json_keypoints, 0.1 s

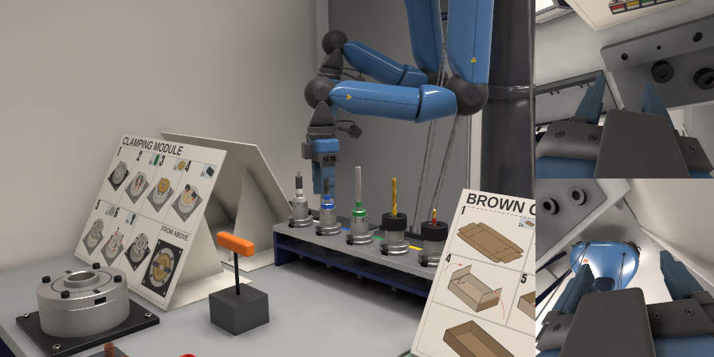R 347 -175 234, 18 3 -98, 20 -98 1, 94. L 399 199 116, 1 4 -100, 19 -98 -4, 52. Base. Camera 557 1497 427, -2 -98 -21, -100 3 -5
{"right": {"points": [325.6, -178.5, 352.0, 335.6, -119.2, 233.5, 358.9, -230.8, 234.5]}, "left": {"points": [397.8, 194.1, 236.2, 405.5, 164.0, 114.8, 392.0, 234.9, 117.9]}, "base": [0.0, 0.0, 0.000]}

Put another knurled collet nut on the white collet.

{"right": {"points": [325.7, -178.9, 351.9, 335.7, -119.5, 233.5, 359.0, -231.1, 234.3]}, "left": {"points": [408.7, 152.6, 214.9, 422.4, 120.1, 94.6, 395.0, 187.0, 95.2]}, "base": [0.2, -0.1, 0.000]}
